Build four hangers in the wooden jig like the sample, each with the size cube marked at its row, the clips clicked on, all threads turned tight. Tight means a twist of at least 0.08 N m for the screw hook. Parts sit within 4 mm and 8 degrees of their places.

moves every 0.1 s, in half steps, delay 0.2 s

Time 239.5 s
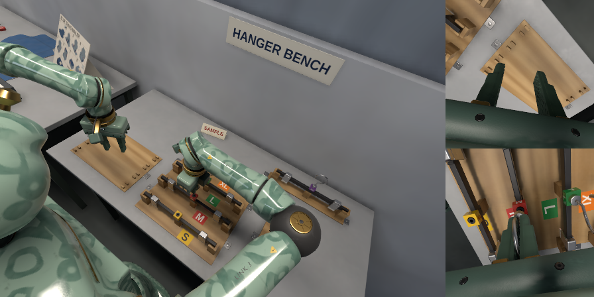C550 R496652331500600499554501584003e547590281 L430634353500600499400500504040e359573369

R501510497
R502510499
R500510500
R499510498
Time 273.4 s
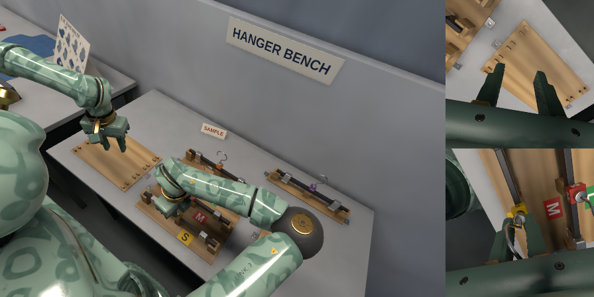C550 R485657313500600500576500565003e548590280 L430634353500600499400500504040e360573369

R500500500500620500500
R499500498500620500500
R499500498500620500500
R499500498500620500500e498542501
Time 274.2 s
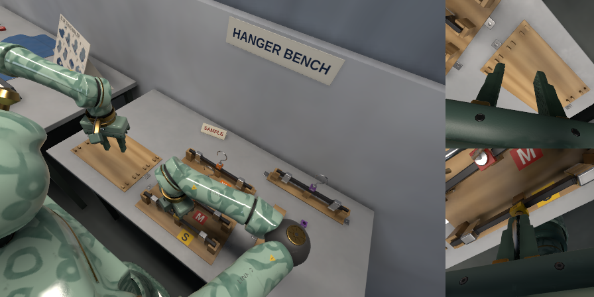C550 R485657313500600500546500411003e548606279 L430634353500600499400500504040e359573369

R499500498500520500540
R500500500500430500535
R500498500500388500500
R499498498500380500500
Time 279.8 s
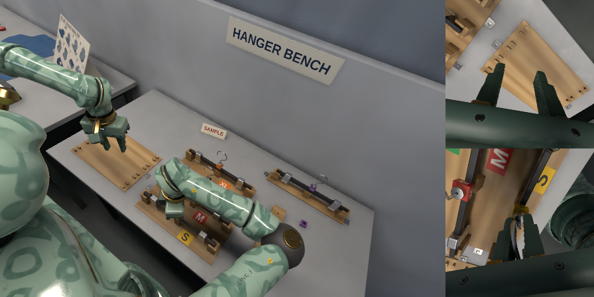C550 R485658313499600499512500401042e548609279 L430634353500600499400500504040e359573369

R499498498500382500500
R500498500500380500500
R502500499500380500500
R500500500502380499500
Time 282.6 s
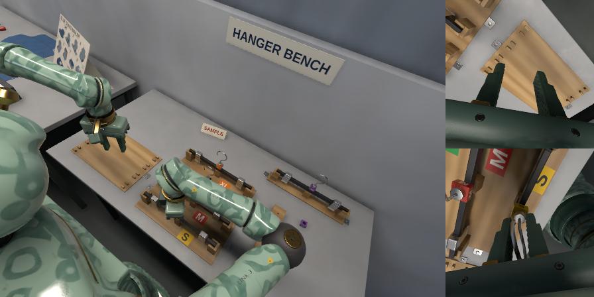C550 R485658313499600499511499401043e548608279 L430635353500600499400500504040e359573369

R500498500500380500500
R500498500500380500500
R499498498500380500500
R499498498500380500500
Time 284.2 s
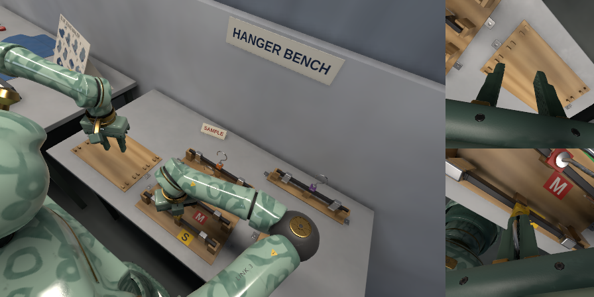C550 R485658313500600500600500503003e549596279 L430634353500600499400500504040e360573369

R499500498500618500500
R497500499500618500500
R498500501500620500500
R500500500500620500500
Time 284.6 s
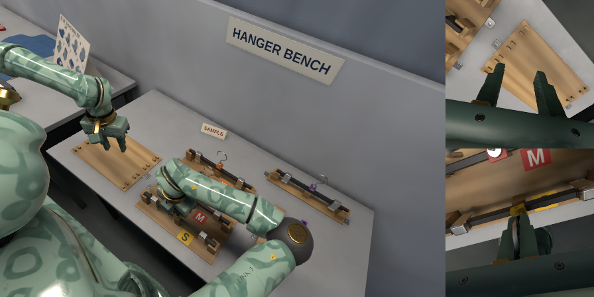C550 R485658313500600500565500424003e549603279 L430634353500600499400500504040e359573369

R499500498500602500540
R499500498500520500540
R499500498500432500540
R500498500500388500523
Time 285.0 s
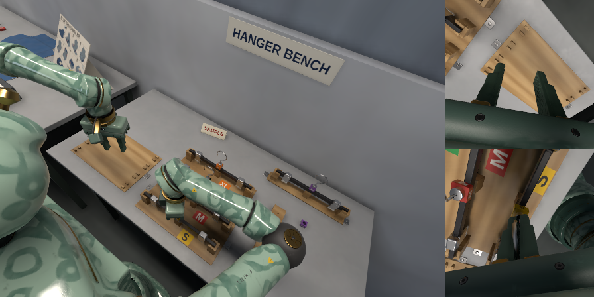C550 R485658313500600500512500401033e548608279 L430634353500600499400500504040e360573369

R500498500500380500500
R500498500500380500500
R499498498500380500500
R499500498500380500500
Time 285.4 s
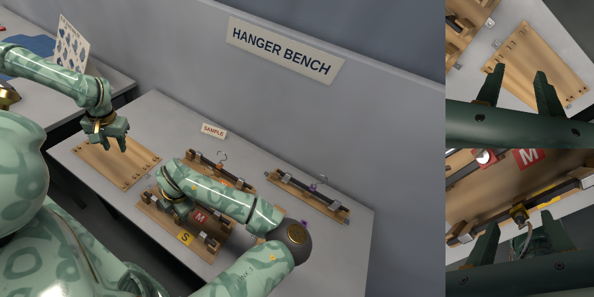C550 R485658313500600500583500444056e549600279 L430635353500600499400500504040e360573369

R499500498500382500500
R500498500500382500500
R500498500500380500500
R500498500500380500500
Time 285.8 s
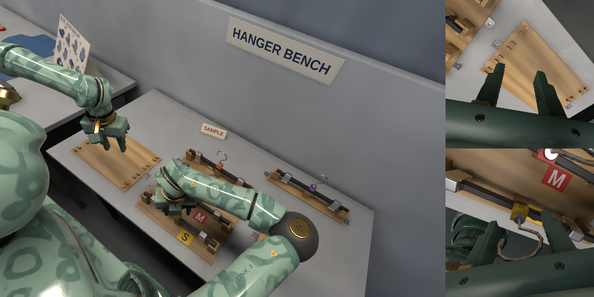C550 R485658313500600499596501530056e548593280 L430635353500600499400500504040e360573369

R499498498500390500500
R499500498500430500500
R500500500
hold
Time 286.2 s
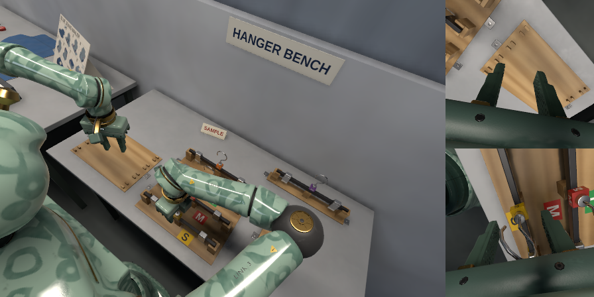C550 R485658313500600500550501587056e547587280 L430634353500600499400500504040e360573369

hold
R499496498500550500460
R501496497500600500460
R501498497500618500460
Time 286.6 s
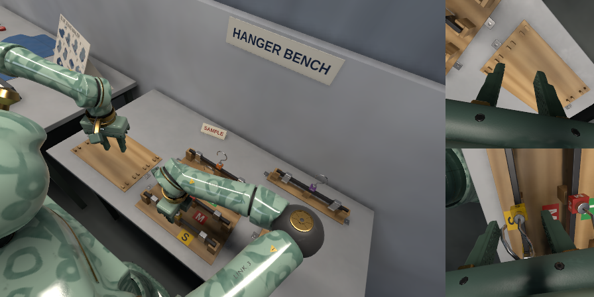C550 R485658313500600499561501580051e547588280 L430634353500600499400500504040e360573369

R499500498500620500490
R498500501500620500489
R498500501500618500500
R500500500500618500500e503540497
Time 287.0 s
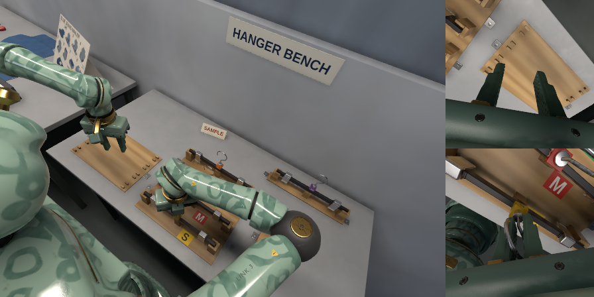C550 R485658313499600499600501503003e549595279 L430634353500600499400500504040e359573369

R500500500499620498500
R500500500499620498500
R500500500502620499500
R500500500502620499500
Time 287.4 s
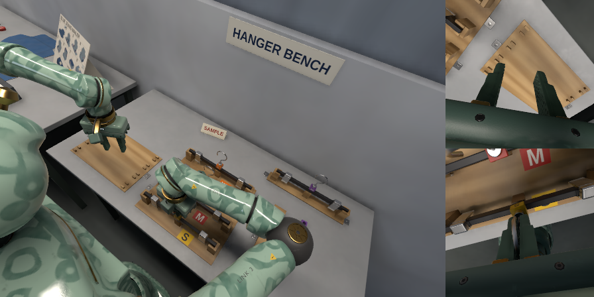C550 R485658313500600499565499424003e549603279 L430634353500600499400500504040e359573369

R502500499500602500540
R502500499500520500540
R499500498500430500540
R499500498500388500514
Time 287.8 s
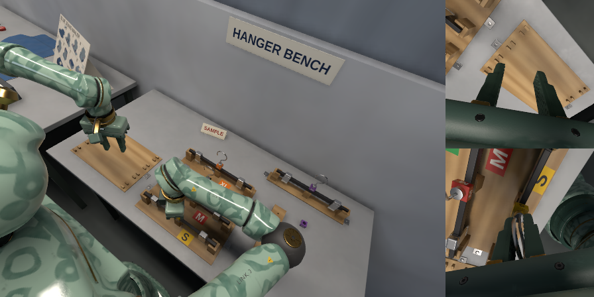C550 R485658313500600499511499401042e548608279 L430635353500600499400500504040e360573369

R499498498500380500500
R500498500500380500500
R500500500500380500500
R499500498500382500500
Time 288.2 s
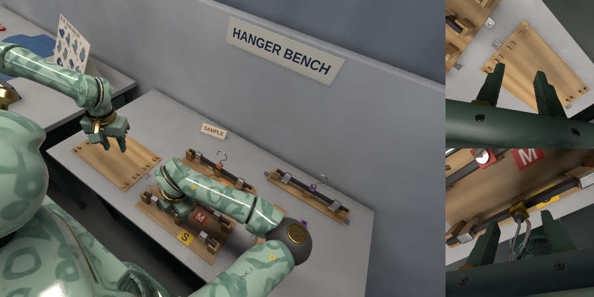C550 R485658313500600499583500444056e549600279 L430634353500600499400500504040e360573369

R499498498500382500500
R500498500500380500500
R500498500498380501500
R499498498498380501500
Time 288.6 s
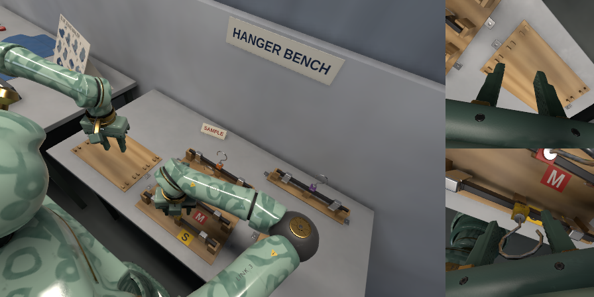C550 R485658313500600500595500530056e548593280 L430634353500600499400500504040e360573369

R499500498500398500460
R500500500500480500460
R500500500500570500462
R500500500501612502500
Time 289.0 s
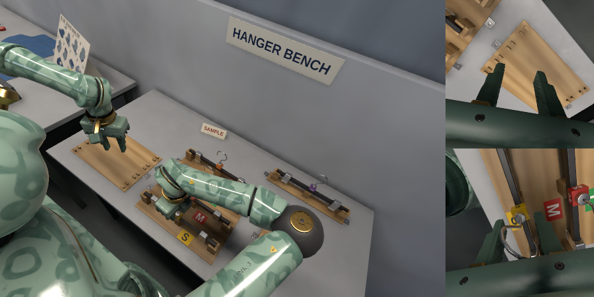C550 R485658313500600499563501578016e547588280 L430634353500600499400500504040e360573369

R499500498500620500500
R499500498502620499500
R500500500502620499500
R500500500500620500500
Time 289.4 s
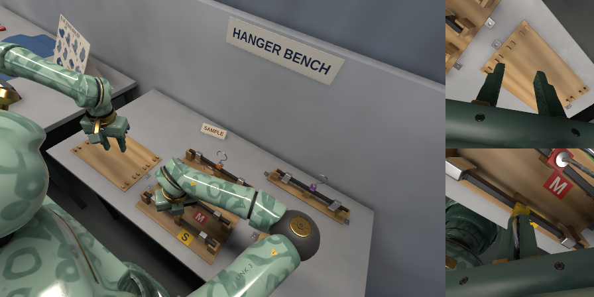C550 R485658313500600499600500503003e548595279 L430635353500600499400500504040e359573369

R500500500500620500500
R499500498500620500500
R499500498500618500500
R499500498500618500500
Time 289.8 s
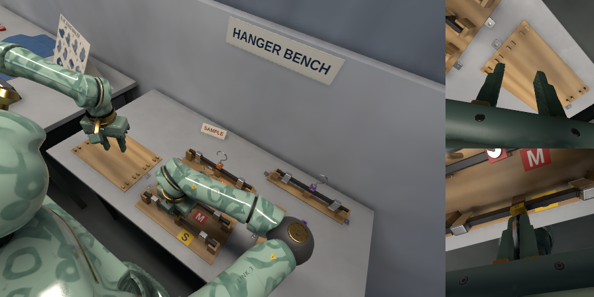C550 R485658313500600500565500424003e549602279 L430634353500600499400500504040e359573369

R499500498500604500540
R499500498500524500540
R500500500500438500540
R500498500500398500520
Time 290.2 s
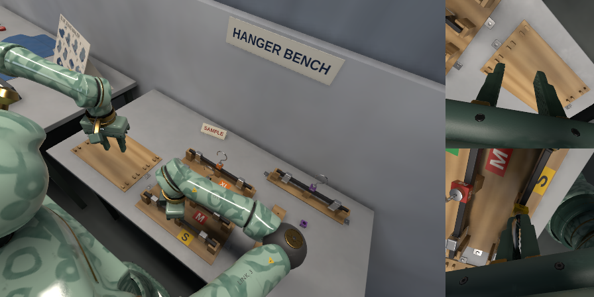C550 R485658312499600500510500401036e549608279 L430634353500600499400500504040e359573369

R499498498499390498500
R499498498499390498500e499472504
R500500500500390500500
R500500500500390500500
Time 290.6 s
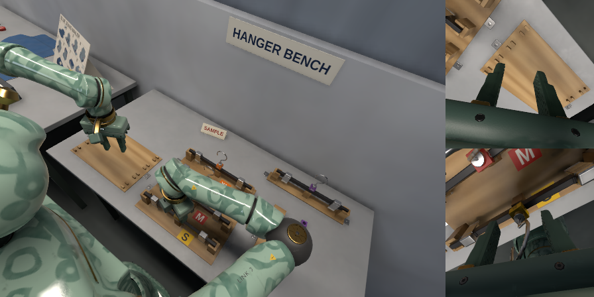C550 R485658312500600499578499437056e549601279 L430635353500600499400500504040e360573369

R500498500500392500500
R499498498500392500500
R499498498500390500500
R500500500500390500500
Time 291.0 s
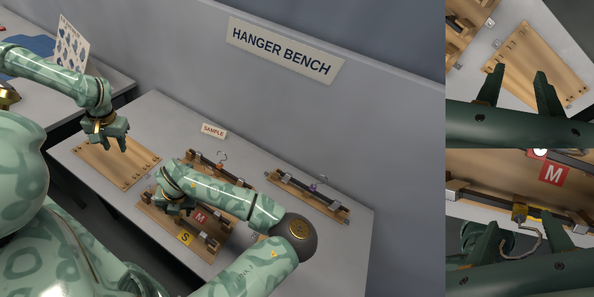C550 R485658313500600500599500514056e548594280 L430634353500600499400500504040e360573369

R500500500498398501500
R500498500500436500500
R500498500500478500500
hold
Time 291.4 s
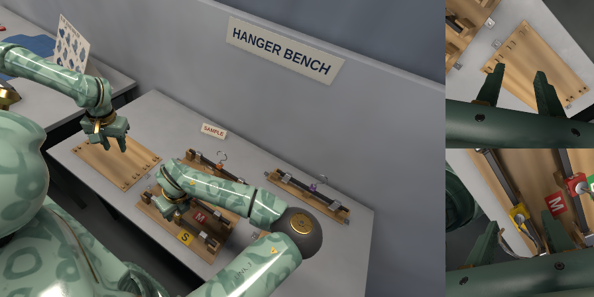C550 R485658313500600500567500574056e548589280 L430635353500600499400500504040e360573369

hold
R499500498500454500500
R497500499500416500460
R497498499500438500460
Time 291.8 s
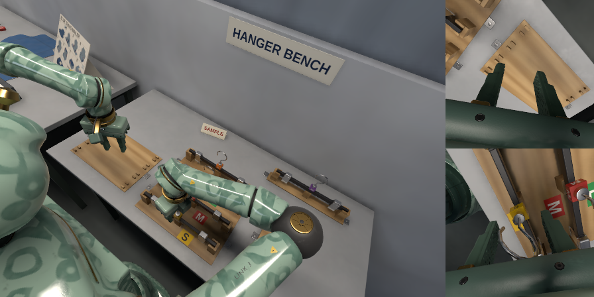C550 R485658313500600499556501583056e547588280 L430635353500600499400500504040e360573369

R500498500500478500460
hold
hold
hold
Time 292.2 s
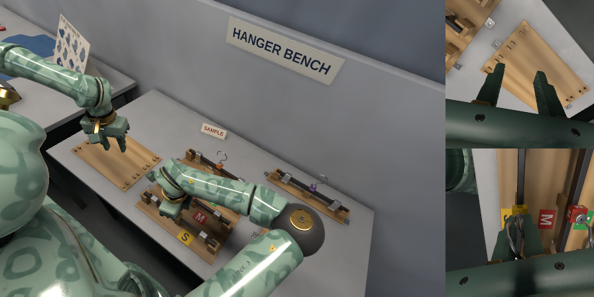C550 R485658313500600499531501595003e547586280 L430634353500600499400500504040e360573369

hold
hold
R499500498
R499500498500502500500
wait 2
R499500498500506500500
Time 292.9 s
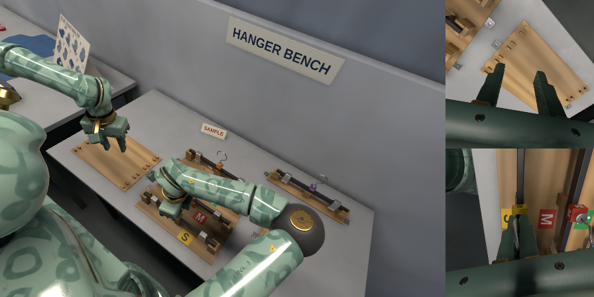C550 R485658313500600499532501595003e547586280 L430634353500600499400500504040e360573369

R499500498500530500500
R500502500500552500500
R500502500501540502500
hold
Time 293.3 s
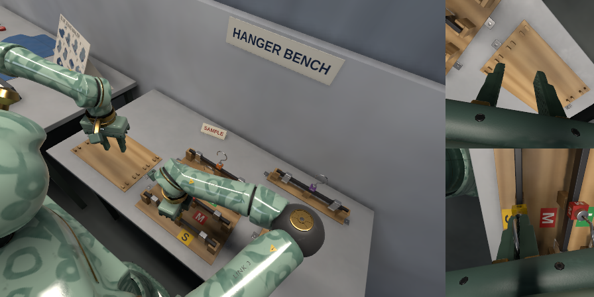C550 R485658313500600499546501589003e547588280 L430634353500600499400500504040e360573369

hold
R500500500500500500500
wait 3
R500500500500500500540
R500500500500500500540
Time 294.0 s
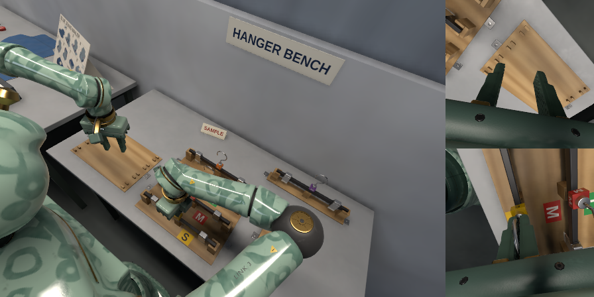C550 R485658313500600499556501583003e547588280 L430634353500600499400500504040e360573369

R499500498500500500523
R499498498
hold
R500502500495502491500
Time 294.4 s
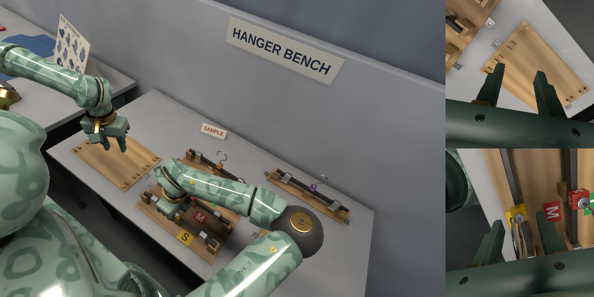C550 R485658313500600499555501583044e547588280 L430634353500600499400500504040e360573369

R501506497487500479500
R499512498481498469500
R499516498477498463500
R501516497477500463500
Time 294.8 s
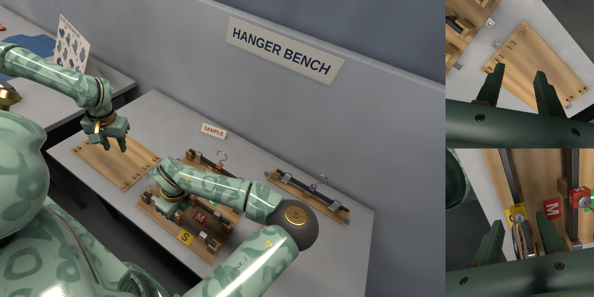C550 R485659312510599493556501583044e540585288 L430634353500600499400500504040e360573369

R502514499480500467500
R502512499485498474500
R501510497487498481500
hold
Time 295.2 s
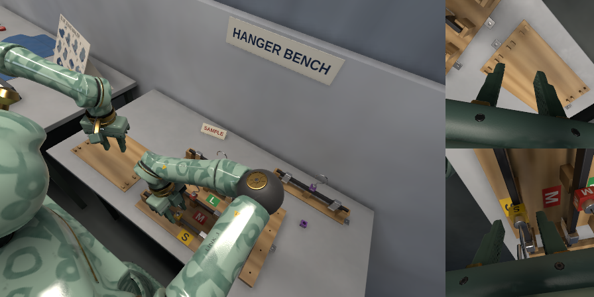C550 R486663312534591477555500583044e525583299 L430634353500600499400500504040e360573369

R499502498499500496476
R500500500
hold
hold
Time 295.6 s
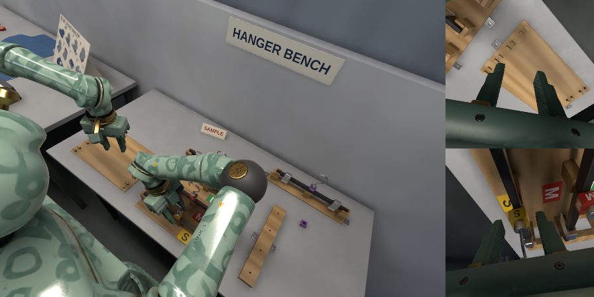C550 R486664312541587473555500584021e522583301 L430634353500600499400500504040e360573369

hold
hold
hold
hold
R499498498500500500522
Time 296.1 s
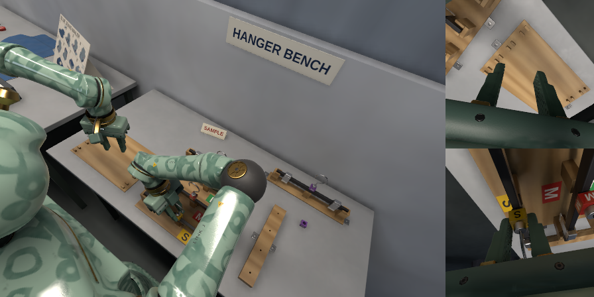C550 R486664312541587473555500584022e522583301 L430634353500600499400500504040e360573369

hold
hold
R500500500
R500492500
R499468498
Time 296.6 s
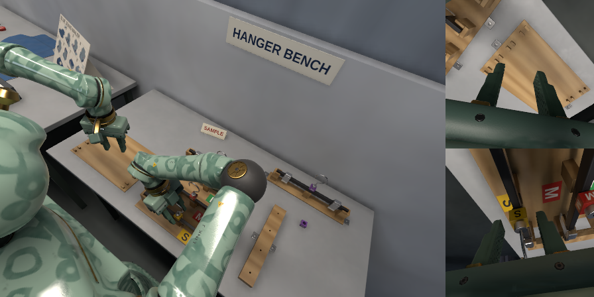C550 R486664312541587473555500584044e522583301 L430634353500600499400500504040e360573369

R499444498
R499430498
R504422499501502502500
R515412499506508504500
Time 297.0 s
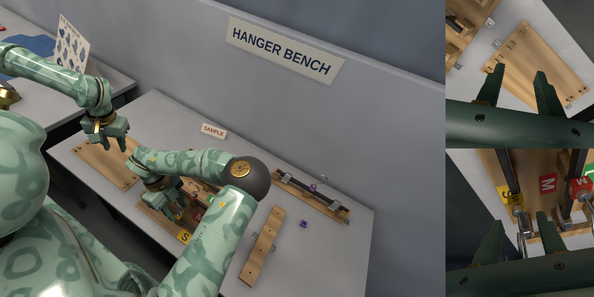C550 R486654312540588474555500584044e522575298 L430634353500600499400500504040e360573369

R530414500517516511500
R551432502525528519500
R567454505532540525500
R574476506533544529500
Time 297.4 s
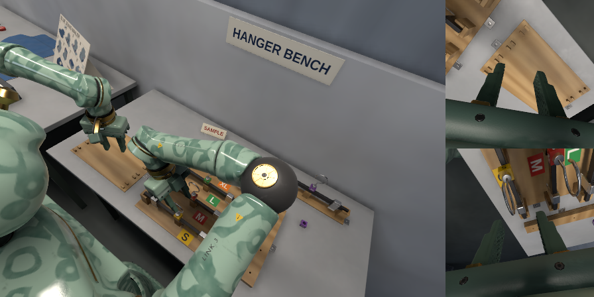C550 R492636313530593480564496576044e534565285 L430634353500600499400500504040e359573369

R572492505529542530500
R563502504524538528500
R546506503518530521500
R522504501
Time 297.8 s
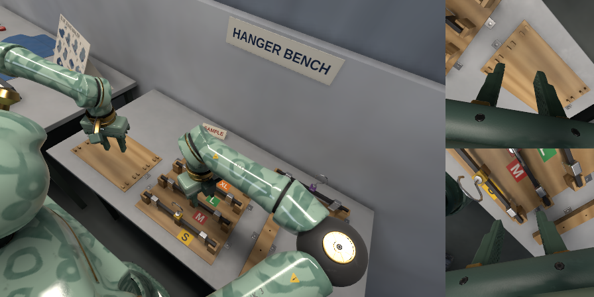C550 R507634314504600496586498551044e553573263 L430634353500600499400500504040e359573369

R504500501503504501500
R498498501500500500500
hold
hold
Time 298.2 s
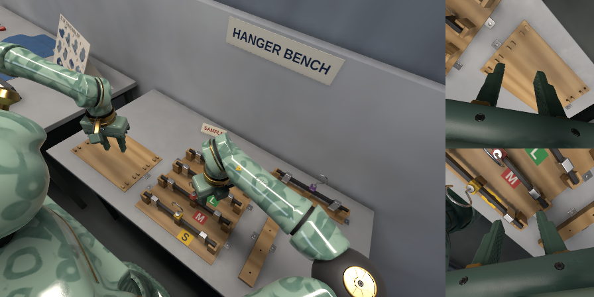C550 R510634314500600500589501545044e556576258 L430635353500600499400500504040e359573369

hold
hold
hold
hold
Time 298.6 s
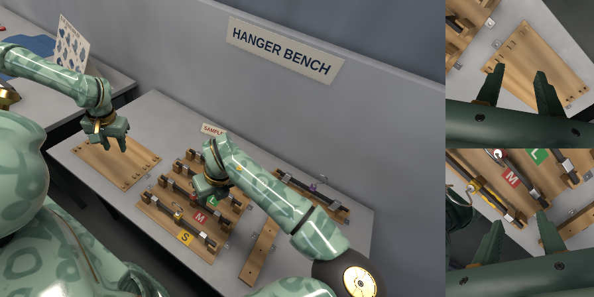C550 R510634314499600500589501546044e556576259 L430634353500600499400500504040e360573369

hold
hold
hold
hold
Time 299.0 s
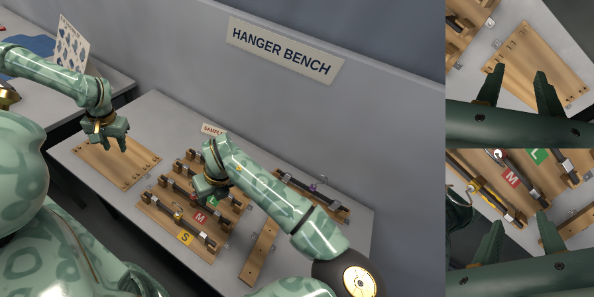C550 R510634314499600499589501546044e556576259 L430634353500600499400500504040e360573369

hold
hold
hold
hold
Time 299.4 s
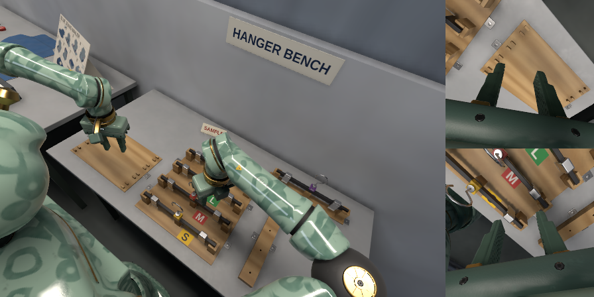C550 R510634314499600499589501546044e556576259 L430634353500600499400500504040e360573369

done
